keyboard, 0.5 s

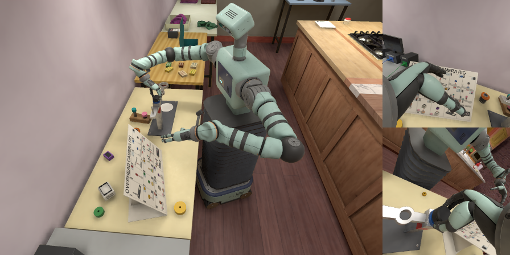R -220 734 1012, 1 100 -1, 83 -1 -56, 39, tips 13 13 105, 17 65 106, 4 65 105. L -89 661 633, -46 57 68, 83 2 55, 81, tips 13 10 103, 18 -89 104, 3 -89 105. Base. Camera 1762, -1 70 71, 100 1 0

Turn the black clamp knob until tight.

R> d1 f1 s1 e33 x19 thumb 1 15 -3 index 0 -9 -2 middle 0 -5 -1
